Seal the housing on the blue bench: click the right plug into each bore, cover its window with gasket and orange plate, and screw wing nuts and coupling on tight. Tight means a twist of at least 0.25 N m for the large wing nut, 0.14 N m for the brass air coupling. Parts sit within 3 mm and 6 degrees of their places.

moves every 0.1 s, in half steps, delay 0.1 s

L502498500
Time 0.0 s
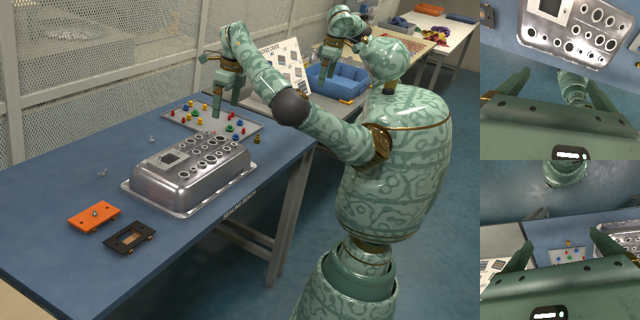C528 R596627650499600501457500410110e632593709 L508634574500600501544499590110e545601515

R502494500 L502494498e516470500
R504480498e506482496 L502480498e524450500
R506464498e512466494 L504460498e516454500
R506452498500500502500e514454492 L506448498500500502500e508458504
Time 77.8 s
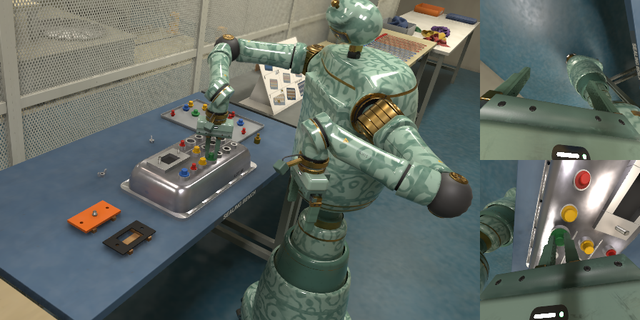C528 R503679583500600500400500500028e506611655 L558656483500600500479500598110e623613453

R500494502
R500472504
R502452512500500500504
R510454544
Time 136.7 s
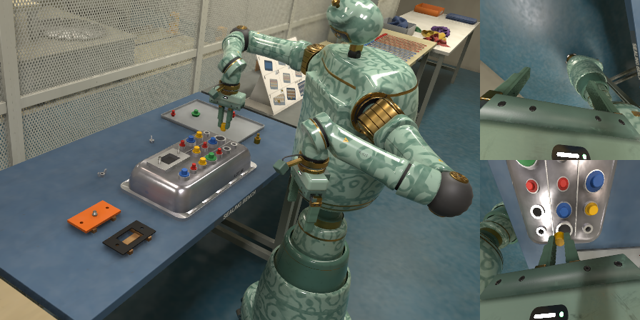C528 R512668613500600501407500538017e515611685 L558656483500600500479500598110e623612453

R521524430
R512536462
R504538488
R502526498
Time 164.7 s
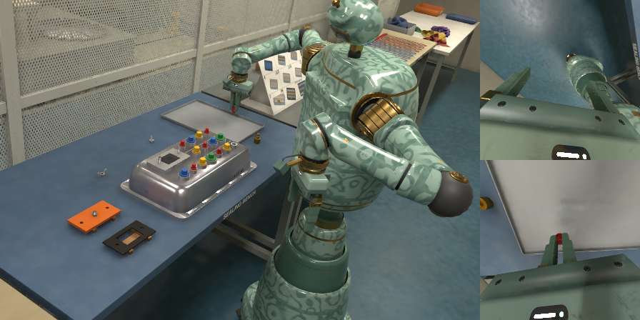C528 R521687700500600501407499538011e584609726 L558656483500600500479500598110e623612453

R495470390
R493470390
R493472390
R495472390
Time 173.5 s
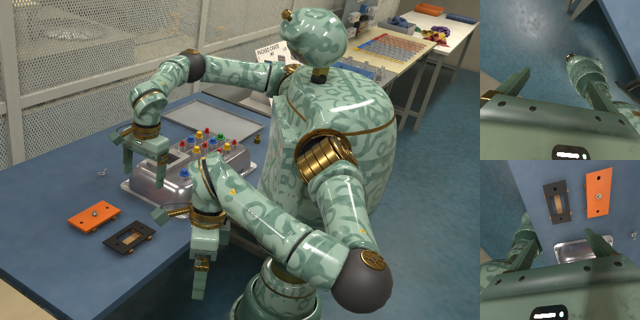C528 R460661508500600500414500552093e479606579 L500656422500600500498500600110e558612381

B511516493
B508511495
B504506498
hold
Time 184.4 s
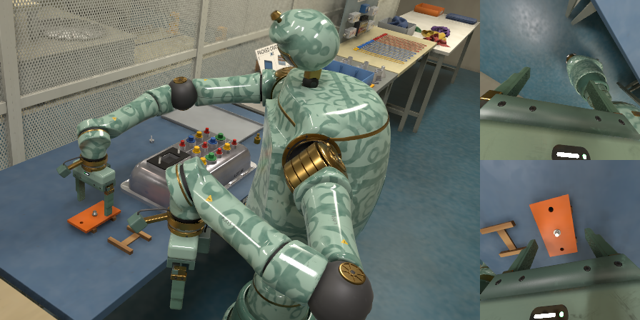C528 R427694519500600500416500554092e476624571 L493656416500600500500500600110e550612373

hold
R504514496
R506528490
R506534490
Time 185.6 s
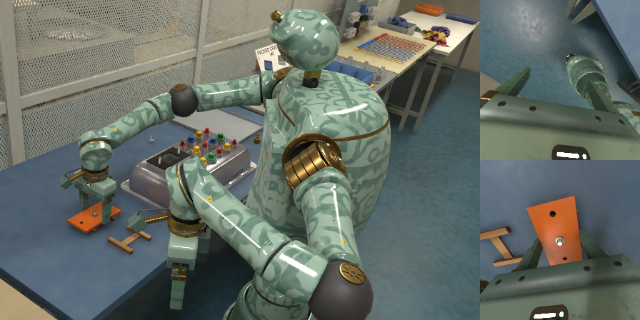C528 R428702518500600500415500553072e477629568 L493656416500600500500500600110e550612373

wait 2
R500474500
R504448504
R516428520
R530424538
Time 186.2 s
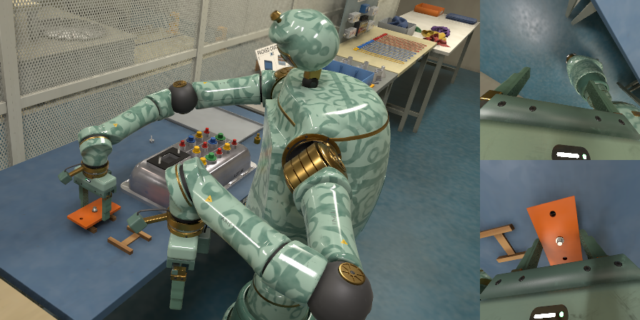C528 R428695519499600500416499554071e476623574 L492656416500600500500500600110e550612373

R543424556
R551430566
R557434569
R557438571500500496500
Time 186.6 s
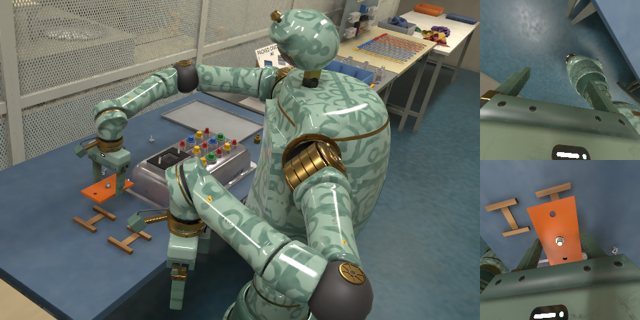C528 R437680531499600500415499553071e478614593 L493656416500600500500500600110e550612373

R561446575
R563458579e541482592
R565472583
R567484585
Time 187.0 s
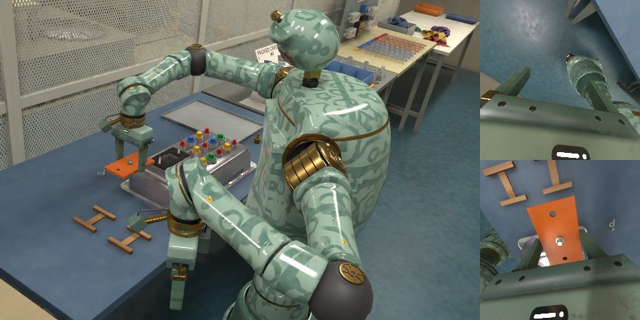C528 R449670547499600500415499553071e486609613 L493656416500600500500500600110e550612373

R569488585
R569490585
R565494583
R559500575500500498500
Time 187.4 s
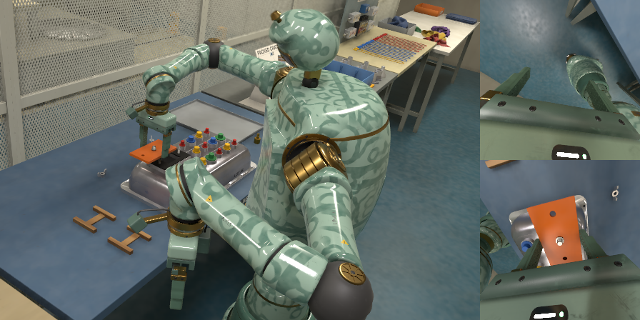C528 R462668563499600500415499553071e497608627 L493656416500600500500500600110e550612373

R540514550
R520526526
R506520508
R502508502
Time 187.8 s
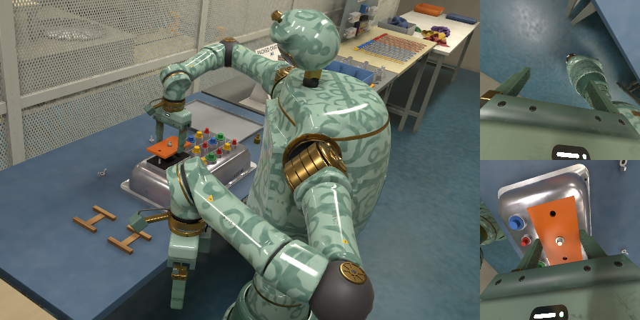C528 R470672574500600500415500553071e507610636 L493656416500600500500500600110e550612373

hold
hold
hold
hold
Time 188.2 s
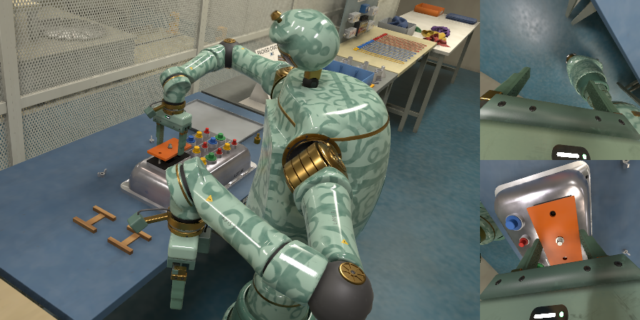C528 R470672574500600500415500553071e508610636 L493656416500600500500500600110e550612373

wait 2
R500502500
R500508500
R500510500
R502510500
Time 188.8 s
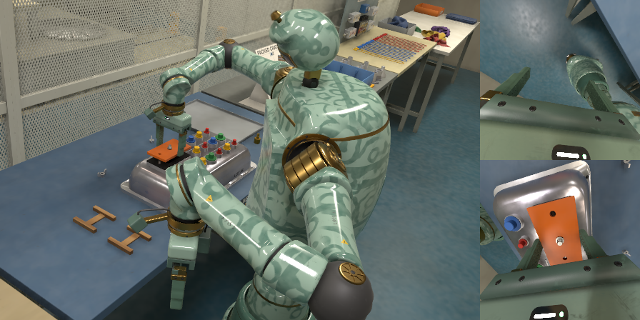C528 R470674574500600500415500553071e507611636 L493656416500600500500500600110e550612373

R502510500
R500510500
R500508500
R502508500
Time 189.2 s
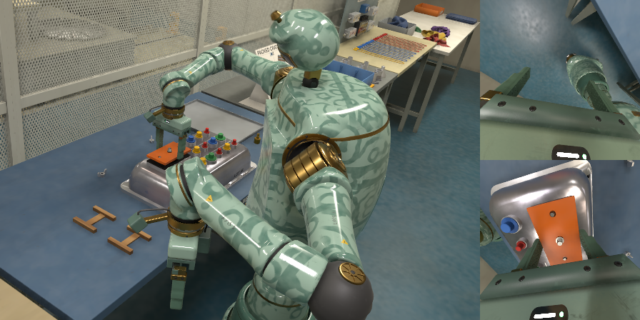C528 R470676574500600500415500553071e507612636 L493656416500600500500500600110e550612373

R502510500
R502510500
R500510500
R500510500
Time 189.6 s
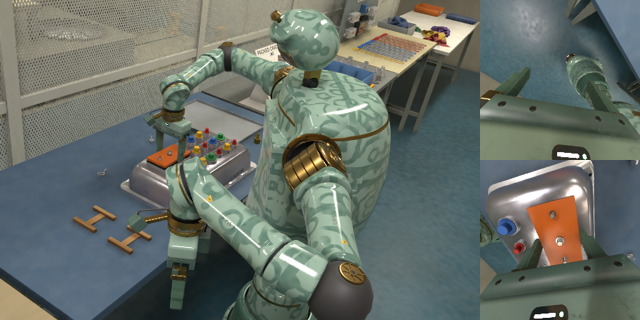C528 R470679574500600500415500553071e507613636 L493656416500600500500500600110e550612373

R500510500
R500498500
hold
hold
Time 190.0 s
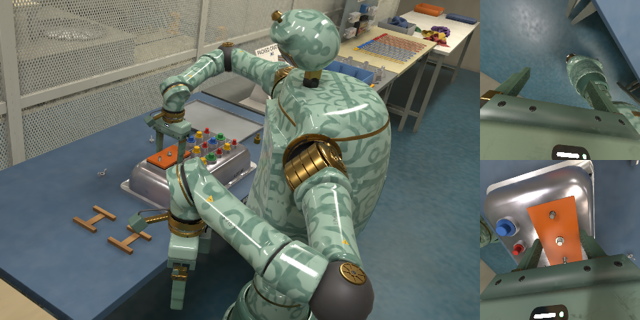C528 R470679574500600500415500553071e507613636 L493656416500600500500500600110e550612373

R502498500
hold
hold
R500498500500500500517
hold
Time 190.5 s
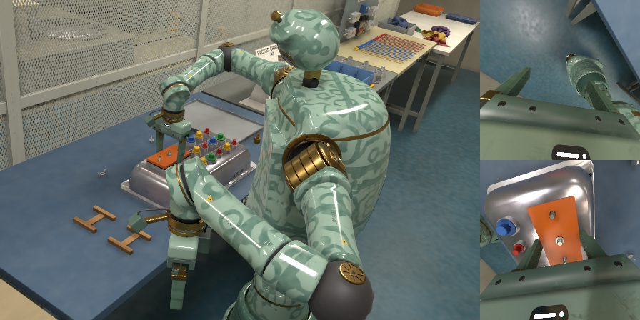C528 R470679574500600500415500553071e507613636 L493656416500600500500500600110e550612373

R500496500
R500492500
R500472500
R496452500500500500460
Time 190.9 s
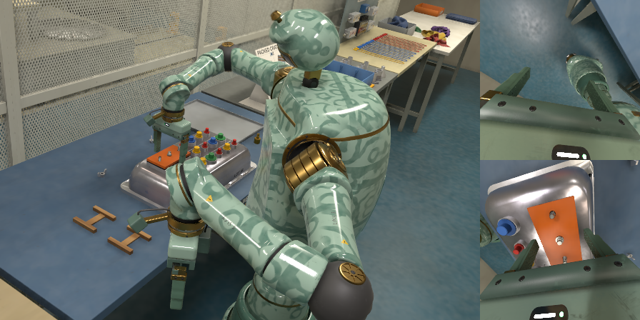C528 R470678574500600500415500553088e507613636 L493656416500600500500500600110e550612373

R474450502500504500460
R446460504500510500460
R420486505500514500484
R404512507500518500500
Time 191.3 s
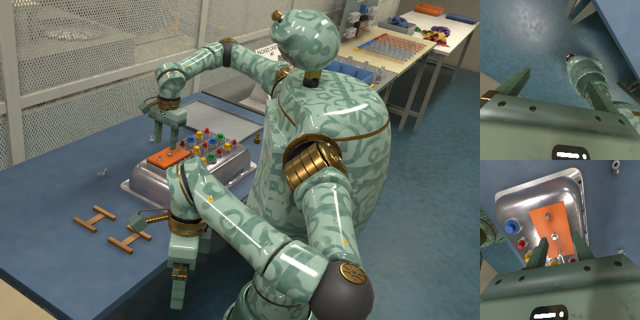C528 R462668575500600500418500557033e503608633 L493656416500600500500500600110e550612373

R400530507500518500500
R402540507502518502500
R406550507502518502500
R410556507500518502500
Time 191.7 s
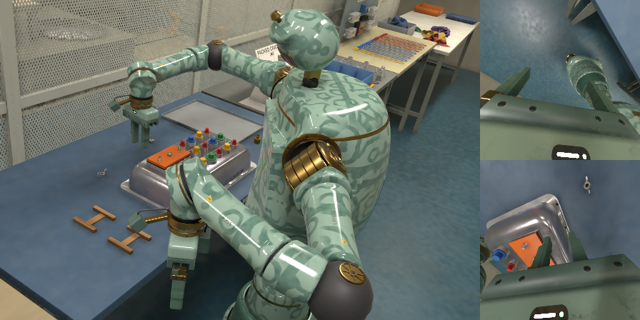C528 R442675576501600500426501567034e493612623 L493656416500600500500500600110e550612373

R412560507500518502500
R414562507502518504500
R430562507502516504500
R450558504502512504500
